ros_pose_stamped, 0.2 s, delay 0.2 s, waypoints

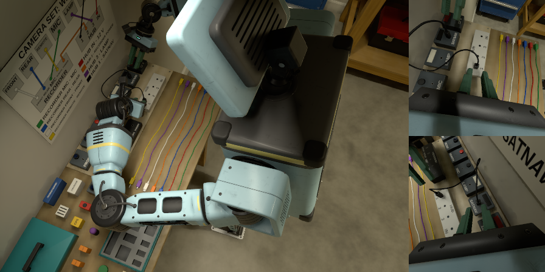R 577 -170 96, 16 62 -77, 97 -24 1, 21. L 485 -24 94, 0 -64 -77, -100 0 0, 21. Base. Camera 74 460 1113, 13 -40 -91, -93 -36 3
right_pose: {position: {x: 0.5770, y: -0.1703, z: 0.0958}, orientation: {x: -0.738, y: -0.582, z: -0.271, w: 0.205}}
right_gripper: {position: 0.0209}
left_pose: {position: {x: 0.4846, y: -0.0237, z: 0.0936}, orientation: {x: 0.666, y: -0.664, z: 0.241, w: 0.239}}
left_gripper: {position: 0.0209}
base: {forward: 0.0000, left: 0.0000, turn_left: 0.000}

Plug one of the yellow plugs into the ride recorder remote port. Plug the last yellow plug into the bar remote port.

right_pose: {position: {x: 0.5485, y: -0.1769, z: 0.1537}, orientation: {x: -0.747, y: -0.631, z: -0.173, w: 0.119}}
right_gripper: {position: 0.0169}
left_pose: {position: {x: 0.4724, y: 0.0117, z: 0.1544}, orientation: {x: 0.695, y: -0.690, z: 0.145, w: 0.145}}
left_gripper: {position: 0.0169}
base: {forward: -0.0007, left: 0.0002, turn_left: 0.000}
